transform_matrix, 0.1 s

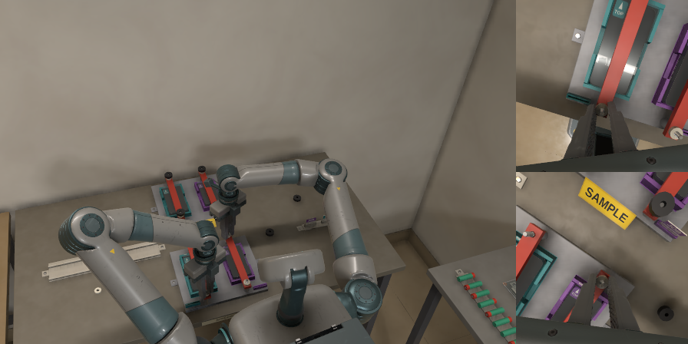R 566 -36 64, 0 0 -100, 37 -93 0, 20. L 362 118 65, 0 0 -100, 37 -93 0, 21. Base. Camera -544 415 1379, 68 -34 -65, -41 -91 5
right matrix: 0.928 0.374 -0.003 0.566 0.374 -0.928 0.001 -0.036 -0.002 -0.002 -1.000 0.064; gripper: 0.020
left matrix: 0.928 0.374 0.003 0.362 0.374 -0.928 -0.001 0.118 0.002 0.002 -1.000 0.065; gripper: 0.021
base: 0.000 0.000 0.000

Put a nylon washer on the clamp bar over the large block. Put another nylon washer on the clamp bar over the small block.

right matrix: 0.928 0.374 -0.002 0.566 0.374 -0.928 0.001 -0.036 -0.002 -0.001 -1.000 0.064; gripper: 0.045
left matrix: 0.928 0.374 0.003 0.362 0.374 -0.928 0.000 0.118 0.003 0.001 -1.000 0.064; gripper: 0.045
